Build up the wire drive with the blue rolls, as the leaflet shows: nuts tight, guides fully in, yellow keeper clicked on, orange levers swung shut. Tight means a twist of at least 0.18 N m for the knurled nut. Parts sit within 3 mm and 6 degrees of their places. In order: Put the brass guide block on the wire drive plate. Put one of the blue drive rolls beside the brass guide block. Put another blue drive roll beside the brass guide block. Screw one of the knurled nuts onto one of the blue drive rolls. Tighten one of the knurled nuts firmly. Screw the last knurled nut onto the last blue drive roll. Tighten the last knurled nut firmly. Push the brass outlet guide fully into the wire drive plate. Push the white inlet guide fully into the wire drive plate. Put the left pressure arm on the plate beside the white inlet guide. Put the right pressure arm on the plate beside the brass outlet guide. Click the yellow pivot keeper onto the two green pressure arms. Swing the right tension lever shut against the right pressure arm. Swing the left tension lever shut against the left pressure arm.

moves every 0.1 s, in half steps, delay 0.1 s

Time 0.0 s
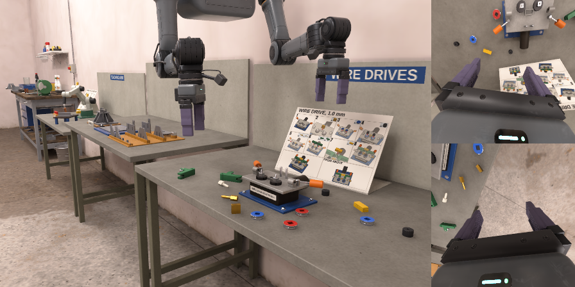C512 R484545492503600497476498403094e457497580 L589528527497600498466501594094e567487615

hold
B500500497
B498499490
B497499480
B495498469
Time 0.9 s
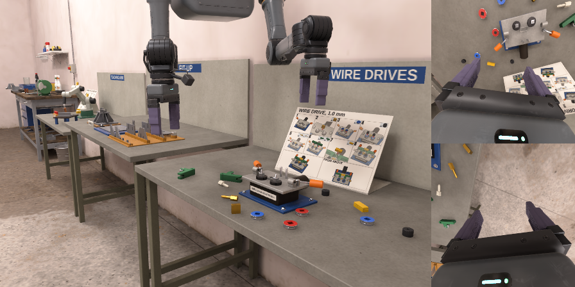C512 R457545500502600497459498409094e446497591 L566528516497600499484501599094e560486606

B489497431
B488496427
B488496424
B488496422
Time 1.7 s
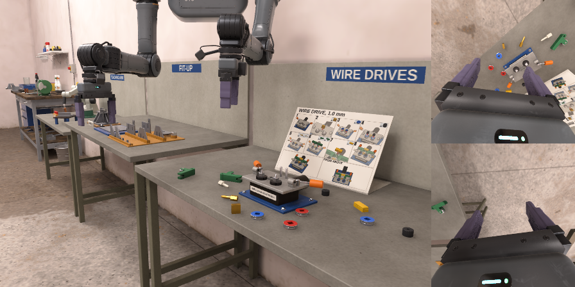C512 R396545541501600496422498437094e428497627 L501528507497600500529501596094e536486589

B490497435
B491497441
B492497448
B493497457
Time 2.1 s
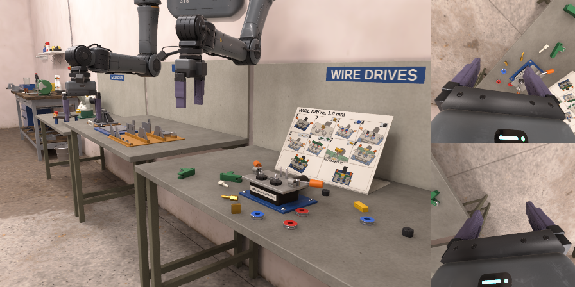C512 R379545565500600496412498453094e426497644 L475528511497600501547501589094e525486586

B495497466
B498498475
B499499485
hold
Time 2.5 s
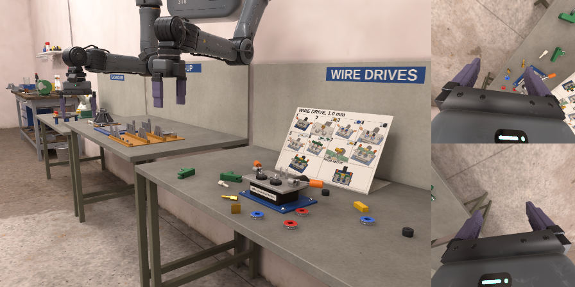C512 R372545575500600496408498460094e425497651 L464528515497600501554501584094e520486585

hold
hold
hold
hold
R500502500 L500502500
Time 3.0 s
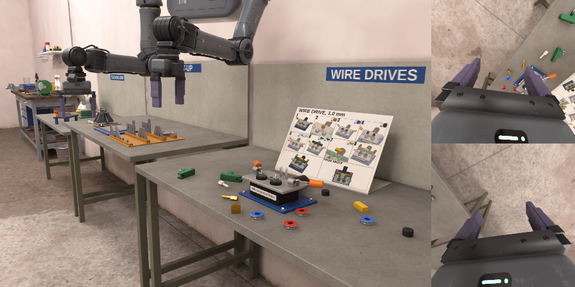C512 R372545575500600496408498460094e425497651 L464528515497600501554501584094e520487585

R500510500e500510500 L500510500e500510500
R500522500e500522500 L500522500e500522500
R500534500e500534500 L500534500e500534500
R500544500e502540499 L500544500e500540500
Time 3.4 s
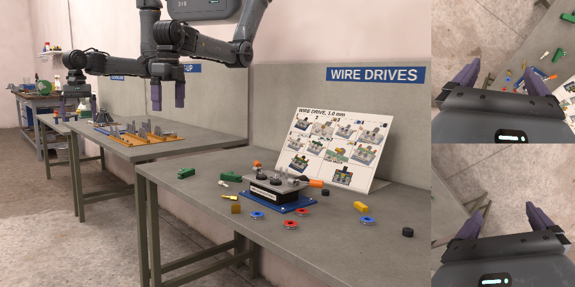C512 R372550575500600496408498460094e425502651 L464533515497600501554501584094e520491585

R500550500e502542499 L500550500e501542502
R500546500e500540500 L500546500e501542502
R500540500e500540500 L500540500e500540500
R500538500e500540500 L500538500e500540500
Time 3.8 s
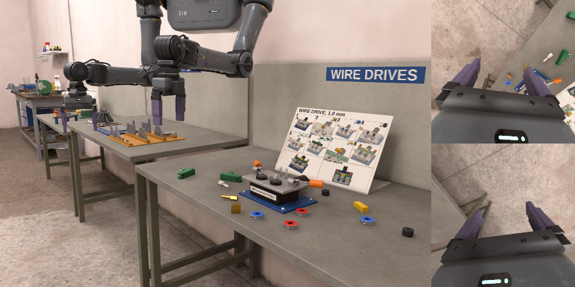C512 R372560575500600496408498460094e425511651 L464543515497600501554501584094e520500586

R501538502e501540502 L501540502e501540502
R501538502e501540502 L501540502e501540502
R500540500e500540500 L500540500e500540500
R499542498e500540500 L500542500e500540500
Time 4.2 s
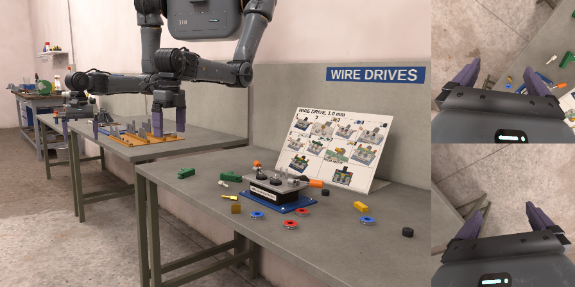C512 R372569576500600496408498460094e426520651 L464552515497600501554501584094e520509586

R500540500e500540500 L500540500e500540500
R500536500e500540500 L500536500e500540500
R500536500e500540500 L500534500e500540500
R500530500e498540501 L500528500e501540497
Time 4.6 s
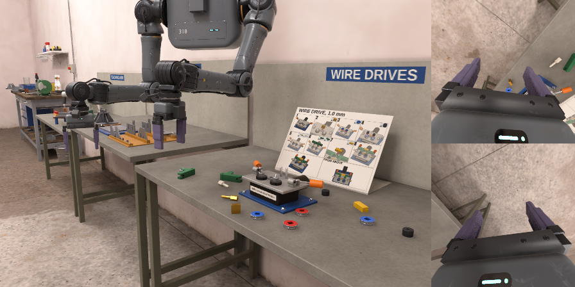C512 R372578576500600496408498460094e426529651 L464561515497600501554501584094e520518586

R500518500e498528501 L500518500e501528497
hold
hold
hold
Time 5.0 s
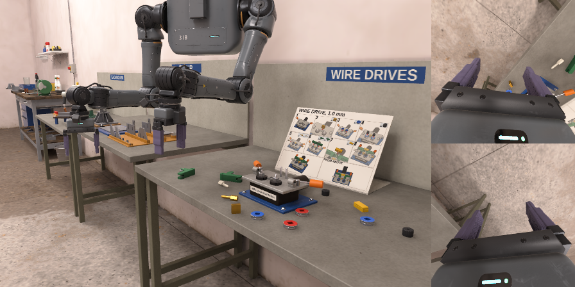C512 R372580575500600496408498460094e425532651 L464563515497600501554501584094e520521585

hold
hold
R500500500 E505500
E523500
E551499
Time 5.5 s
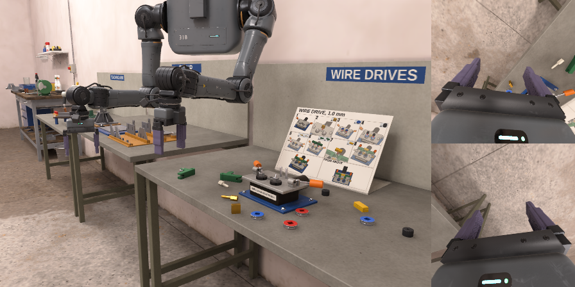C512 R372580576500600496408498460094e425532651 L464563515497600501554501584094e520521585

E584498
E613498
E635498
E649498
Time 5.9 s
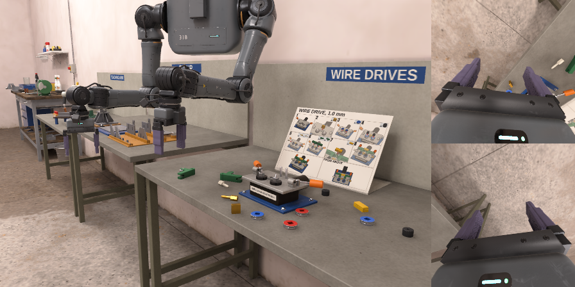C512 R372580576500600496408498460094e425532651 L464563515497600501554501584094e520521585

E653498
E647498
E631498
E607498
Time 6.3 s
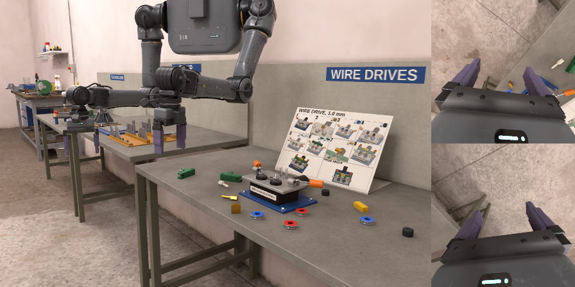C512 R372580576500600496408498460094e425532651 L464563515497600501554501584094e520521585

E575498
E542499
hold
hold
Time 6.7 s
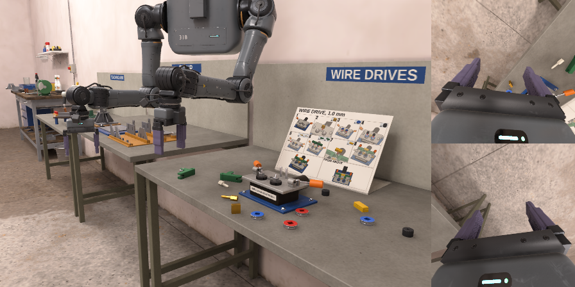C512 R372580576500600496408498460094e425532651 L464563515497600501554501584094e520521585

hold
hold
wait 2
L515504496494494502460
L533508494488486504460
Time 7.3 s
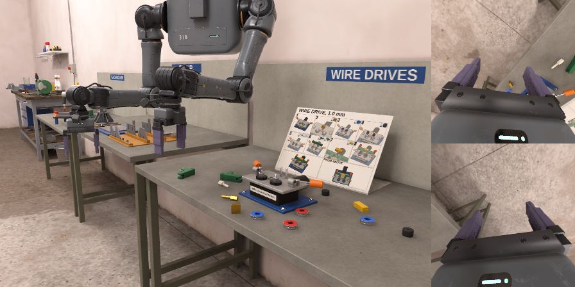C512 R372580575500600496408498460094e425532651 L465563514496600499552503585094e521522586

L561516493482474506460
L583522489478464507500
L601528487482456504460
L610528488490452497463
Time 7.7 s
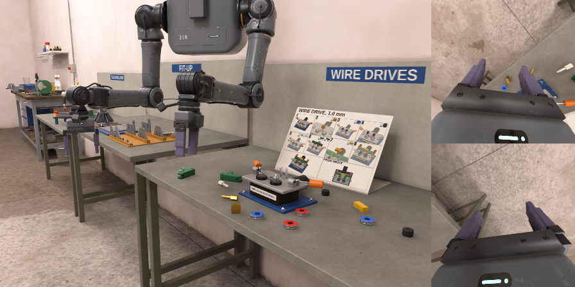C512 R372580576500600496408498460094e425532651 L483568512494599484528517595058e536528594

L611528492503452488500
L607526498515454480500
L594522497520460477500
L578518500522466476500
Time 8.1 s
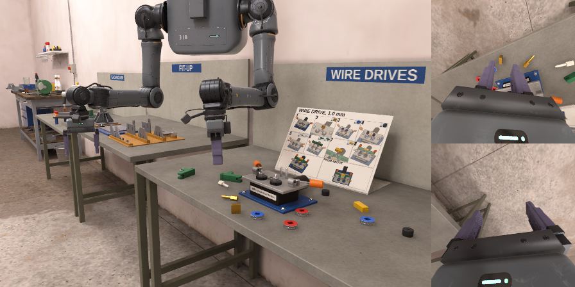C512 R372580576500600496408498460094e425532651 L506573511512599492495508600036e547528590

L552512502518476481500
L528506501511486489500
L513504500505494493500
hold
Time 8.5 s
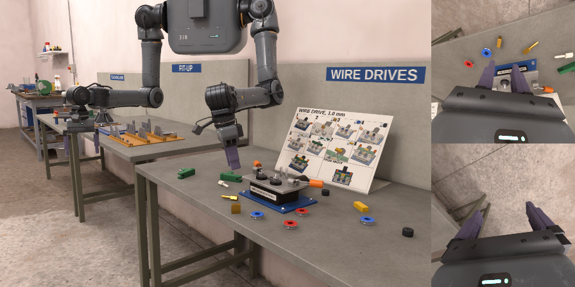C512 R372580576500600496408498460094e425532651 L514575511522597504483500599036e549525584

L501502502500500500500
hold
L498500501
hold
hold
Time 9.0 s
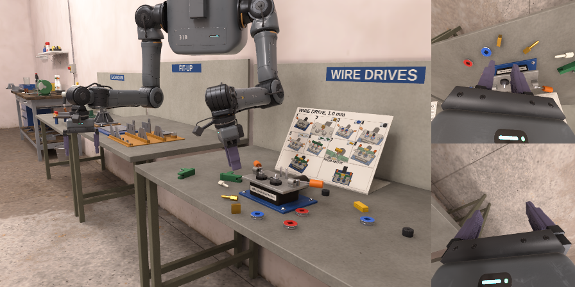C512 R372580576500600496408498460094e425532651 L514575511522597504483500599036e549525584

hold
L500514497500500500492
L501532494500502500500
L501550492
L501564489500502500500
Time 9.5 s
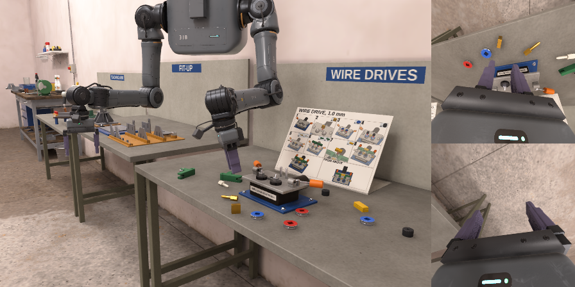C512 R372580576500600496408498460094e425532651 L514580510522597504484500599035e547526585

L502572486500504500500
L502572486
L501566489498502501500
L501560492
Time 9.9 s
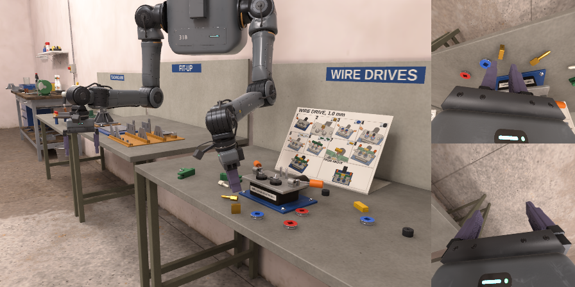C512 R372580576500600496408498460094e425532651 L514596507522597504486499599028e540525584

L501546494
L498532497
L500522500500502500500
L500514500
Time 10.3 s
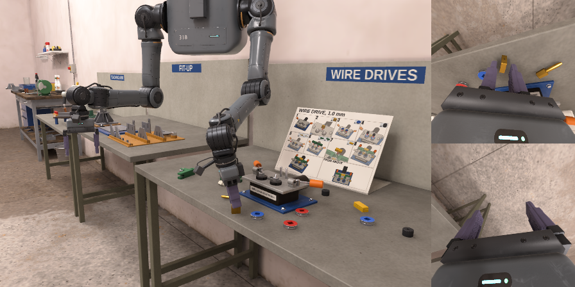C512 R372580576500600496408498460094e425532651 L514606506522597504486500599028e536524582

L500506500
hold
hold
L502500499500500500472
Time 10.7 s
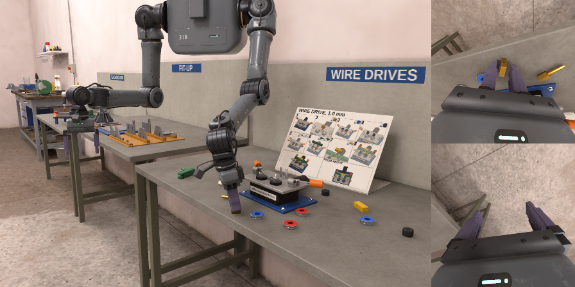C512 R372580576500600496408498460094e425532651 L514607507522597503487499599028e536524582

hold
hold
hold
hold
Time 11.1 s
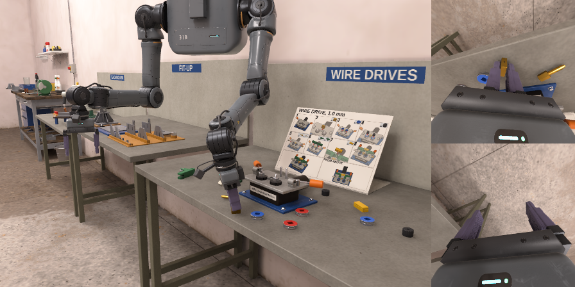C512 R372580576500600496408498460094e425532651 L515607506522597504487499599011e536524582

hold
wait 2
L500488500
L501472502497502500500
L508458507494508502500
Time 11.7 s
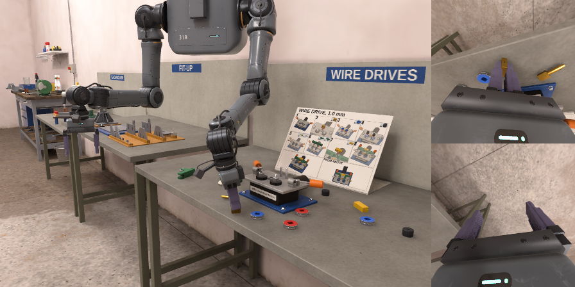C512 R372580576500600496408498460094e425532651 L514605506522597503487500599011e537524583

L517448512494518505500
L530446522491532507500
L539448530486542508500
L546452540485548507500
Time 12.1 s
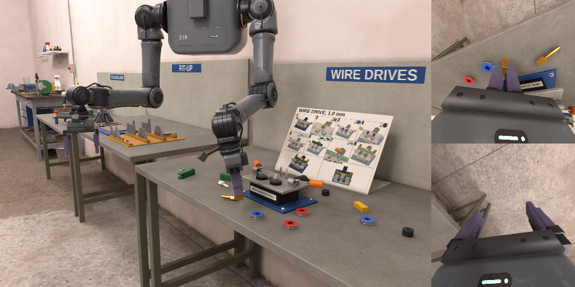C512 R372580575500600496408498460094e425532651 L519593510517598492505507600011e550530597

L550456542485552504500
L553460542490556500500
L559466546495556494500
L559474550501554489500
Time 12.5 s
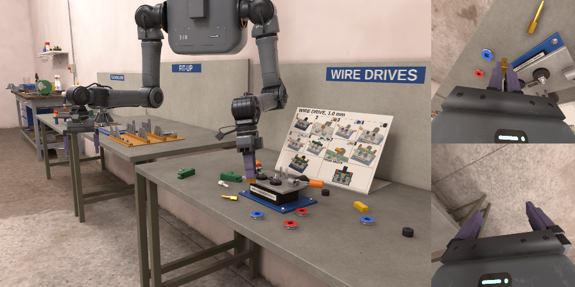C512 R372580576500600496408498460094e425532651 L530584519509597478544516588011e560531617

L561480552508552484500
L555490548510546484500
L548502541512540486500
L533514530510528490500
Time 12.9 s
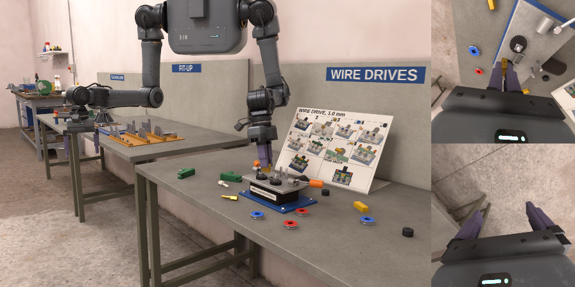C512 R372580576500600496408498460094e425532651 L543580530511597479575505566011e564530629

L519520518505516493500
L509518508
L504514502502502499500
L500510500
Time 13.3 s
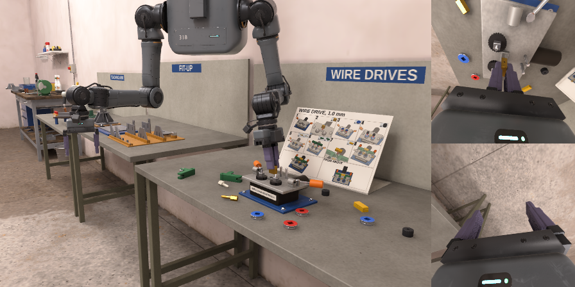C512 R372580576500600496408498460094e425532651 L547584534513597482582500557011e565529631

L499506498
hold
hold
L500500500
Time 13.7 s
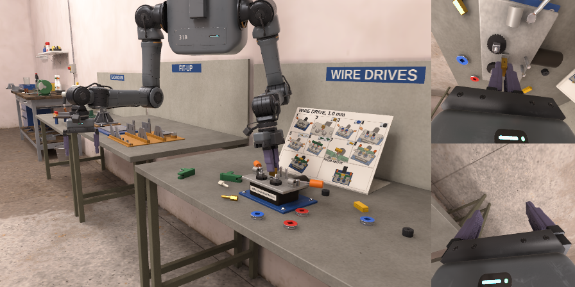C512 R372580576500600496408498460094e425532651 L547586534513597482582499557011e565529630

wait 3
L500502500
L500504500500498500500
L498508501
L500510500
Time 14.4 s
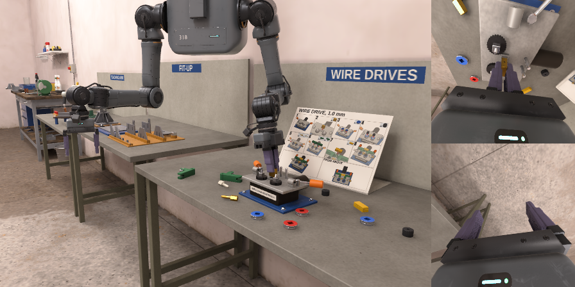C512 R372580576500600496408498460094e425532651 L547587534514597482582499558011e566529630

L501510502
L500510500
L500510500
L500508500
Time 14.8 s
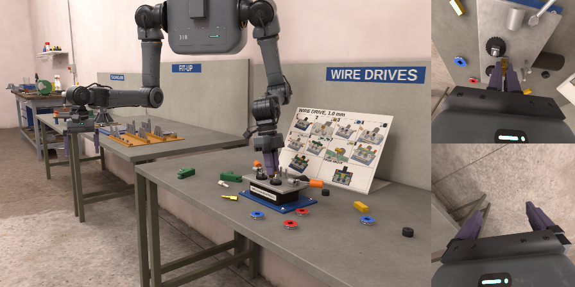C512 R372580576500600496408498460094e425532651 L547589534514597482582499558011e566529630

L500506500
hold
hold
L500500500
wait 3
L500500500500500500515
L500500500500500500508
hold
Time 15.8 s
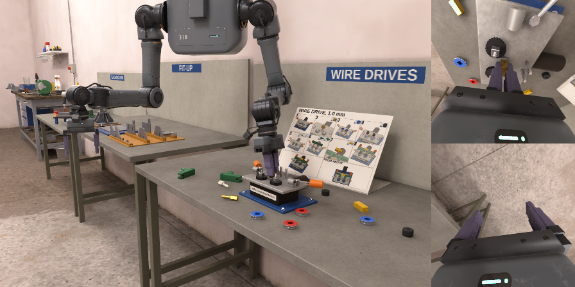C512 R372580576500600496408498460094e425532651 L547589534514597482582499558011e566529630

hold
hold
hold
hold
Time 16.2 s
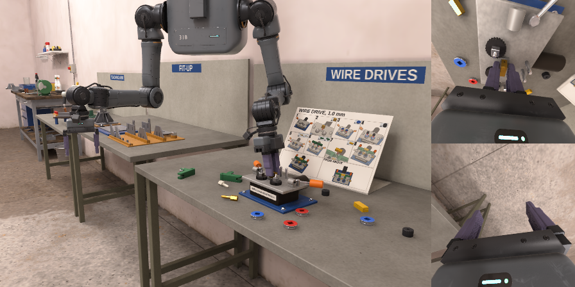C512 R372580576500600496408498460094e425532651 L547589534514597482582499558019e566529630

hold
L500496500
L500484500
L500468500
L499448498498500501500
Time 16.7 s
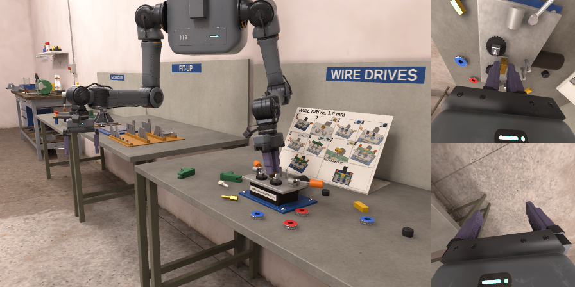C512 R372580576500600496408498460094e425532651 L547586534514597482582499557019e566529630

L494438489496502501540
L487448470493504501540
R502500499 L477470444488506501540
L463502420487508503540
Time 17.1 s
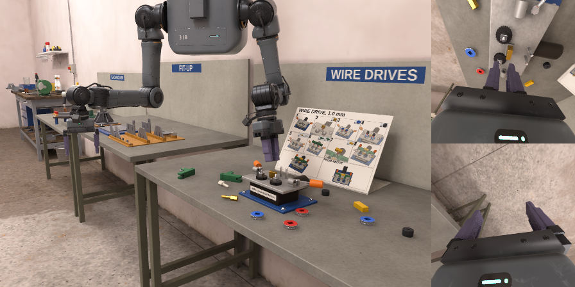C512 R372580576500600496408498460094e425532651 L544575527512596476583503555019e564530627

L457530406486510501540
L458548404486510495530
L461560411491506492500
L467566422494504489500
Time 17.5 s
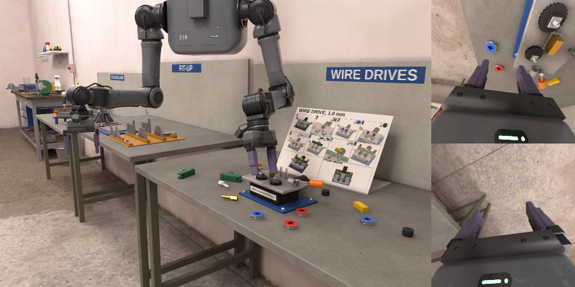C512 R373580576500600496408498460094e425532651 L535585507513594467587505549061e566529607

L474566437496502488500
L484558460497500490500
L493544478
L497530492499502498500
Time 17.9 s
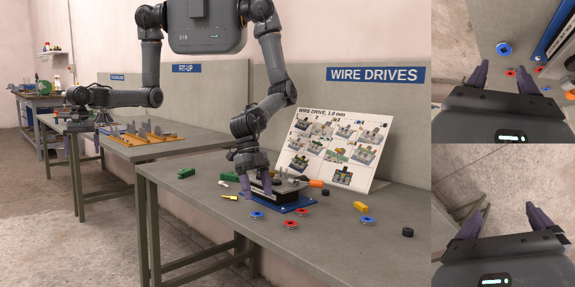C512 R372580575500600496408498460094e425532651 L531597497519592465587500549061e563527593

L498518501
L500510500
hold
L500502500
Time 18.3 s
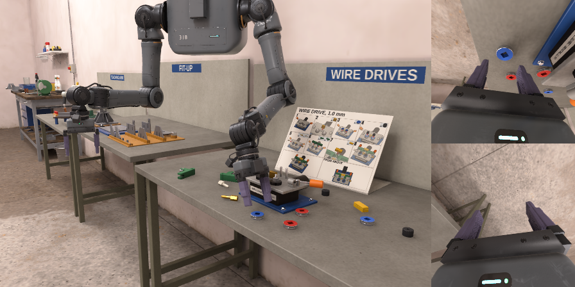C512 R372580575500600496408498460094e425532651 L531600497519592465588500548061e562527593

hold
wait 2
L500506500500498500492
L500514503500494500500
L500520503500494500500
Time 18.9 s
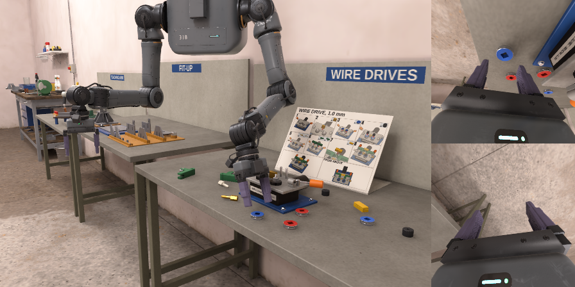C512 R373580575500600496408498460094e425532651 L531601497520592465587500549061e562527592

L498524501500494500500
L500526500
L501526502
L501520502
